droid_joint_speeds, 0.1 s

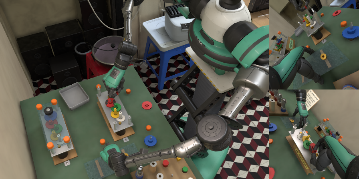R joints 65 56 -87 121 39 -54 51, 433 -97 128, 0 1 -100, 89 46 1, 1, tips 18 34 106, 19 56 108, 7 44 66, -10 40 59, -21 39 54. L joints 69 29 -94 50 126 -57 -88, 539 149 20, -1 0 -100, -1 100 0, 96, tips 15 12 123, 24 -105 124, 6 -106 125, -10 -40 66, -21 -39 60. Torso joints 325. Base. Camera 664 627 1085, -26 -58 -77, -91 41 0

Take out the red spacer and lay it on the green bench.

[-0.33, 0.34, -0.19, 0.39, -0.52, 0.20, 0.11, 1.00, 0.000, 0.000, 0.000, 0.000, 0.000, 0.000, 0.000, 0.000, -0.028, 0.000, 0.000, 0.000, -0.004, 0.012, -0.012, 0.00, -0.01, 0.00, -0.02, 0.00, -0.01, -0.01, 0.00, 0.000, 0.000, 0.000, 0.000, 0.000, 0.000, 0.000, 0.000, 0.000, 0.000, 0.000, 0.000, 0.000, 0.000, 0.000, 0.000, 0.000, 0.000, 0.00]
